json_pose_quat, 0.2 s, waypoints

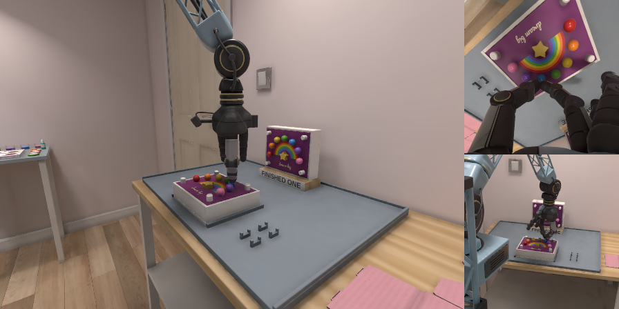R 748 -27 106, 2 5 -100, 43 90 5, 0, tips 0 -14 176, 30 114 165, 0 6 178, -30 114 165. Camera 521 -548 280, 39 90 -22, 92 -40 -1
{"arm": {"position": [0.748, -0.027, 0.106], "rotation": [0.007, 0.220, 0.975, 0.026], "gripper": 0.000, "thumb": [0.000, -0.014, 0.176], "index": [0.030, 0.114, 0.165], "middle": [0.000, 0.006, 0.178], "ring": [-0.030, 0.114, 0.165]}}

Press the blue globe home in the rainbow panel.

{"arm": {"position": [0.760, -0.045, 0.113], "rotation": [0.007, 0.220, 0.975, 0.025], "thumb": [0.000, -0.011, 0.175], "index": [0.030, 0.115, 0.164], "middle": [0.000, 0.003, 0.177], "ring": [-0.030, 0.115, 0.165]}}
